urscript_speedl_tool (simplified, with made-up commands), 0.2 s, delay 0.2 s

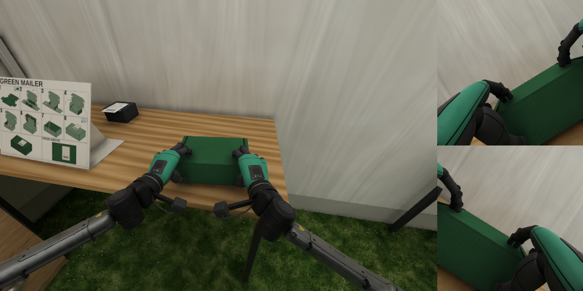R 60 364 379, -16 71 69, -2 -70 71, 73, tips 15 3 124, 24 91 125, 6 92 126, -10 41 66, -21 39 60. L -106 364 392, 26 71 65, -12 69 -71, 72, tips 16 -4 125, 24 -90 125, 6 -92 125, -10 -40 66, -21 -39 59. Base. Head 0 21. Camera 1202, 0 59 81, 100 0 0

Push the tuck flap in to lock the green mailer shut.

right: speedl(in_tool([-0.002, -0.001, 0.007, -0.19, 0.01, -0.03]), a=5)
right: rq_move(65)
right: set_thumb([0.000, 0.000, 0.000])
right: set_index([0.000, 0.000, 0.000])
right: set_middle([0.004, -0.005, -0.001])
right: set_ring([0.000, 0.000, 0.000])
right: set_little([0.000, 0.000, 0.000])
left: speedl(in_tool([0.001, 0.005, 0.009, 0.19, 0.03, 0.04]), a=5)
left: rq_move(81)
left: set_thumb([-0.004, 0.013, -0.001])
left: set_index([0.000, 0.000, 0.000])
left: set_middle([0.000, -0.006, 0.000])
left: set_ring([0.000, -0.002, -0.009])
left: set_little([0.005, 0.000, -0.007])
set_base([0.000, 0.000, 0.00])
set_head([0.00, 0.00])
